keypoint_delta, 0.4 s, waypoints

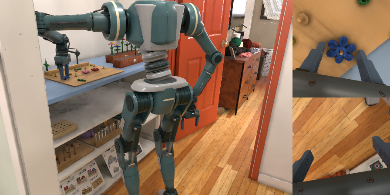R 310 781 1502, 0 100 1, -89 0 -45, 110. L -472 393 1373, 0 100 0, -9 0 -100, 59. Base. Camera 1283, 0 36 93, 100 -1 0

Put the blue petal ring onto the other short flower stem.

R499500500501501498500500501 L500502500502500523498500477 B500500500
